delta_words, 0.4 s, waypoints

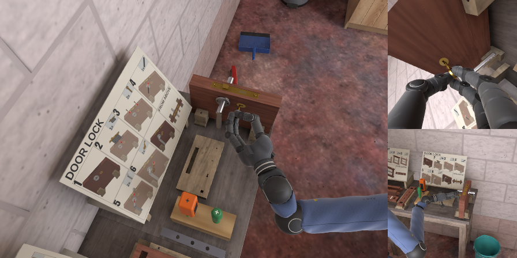R 100 806 461, -35 8 93, -66 69 -30, 0, tips 0 -8 176, 15 8 178, -15 4 176. Base. Camera 1769, -4 89 46, 100 5 0

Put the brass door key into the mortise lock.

R right 3 away 9t500506498i500492497m500497499 B500500500
